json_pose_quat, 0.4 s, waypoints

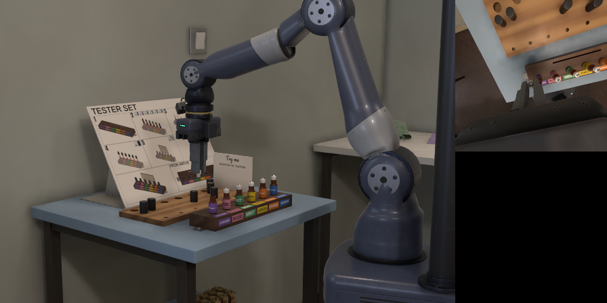R 512 -42 942, 1 1 -100, -32 -95 -1, 12. Base. Camera -87 1387 1240, 34 -93 -16, -94 -35 0
{"arm": {"position": [0.512, -0.042, 0.942], "rotation": [0.004, -0.986, 0.164, -0.006], "gripper": 0.012}, "base": [0.000, 0.000, 0.000]}

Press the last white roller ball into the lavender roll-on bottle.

{"arm": {"position": [0.477, -0.046, 0.915], "rotation": [0.001, -0.986, 0.168, -0.002], "gripper": 0.000}, "base": [0.000, 0.000, -0.001]}
